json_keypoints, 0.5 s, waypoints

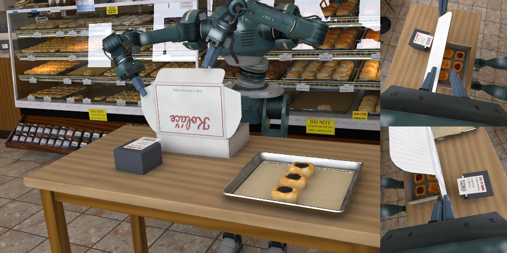R 590 -166 221, 1 54 -84, 100 -1 1, 2. L 533 67 316, 12 -47 -88, -99 -1 -13, 34. Base. Camera 1889 697 559, -84 -45 -29, -45 89 -8
{"right": {"points": [588.7, -229.8, 322.6, 579.1, -165.5, 221.2, 601.2, -165.7, 221.4]}, "left": {"points": [518.8, 123.0, 421.1, 505.7, 66.5, 312.6, 559.7, 67.0, 319.5]}, "base": [0.0, 0.0, 0.000]}

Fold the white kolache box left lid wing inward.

{"right": {"points": [588.6, -229.9, 322.5, 579.9, -165.2, 221.2, 600.2, -165.5, 221.3]}, "left": {"points": [542.7, 237.9, 406.3, 521.0, 177.8, 301.2, 575.3, 177.7, 304.1]}, "base": [0.1, 0.2, 0.000]}
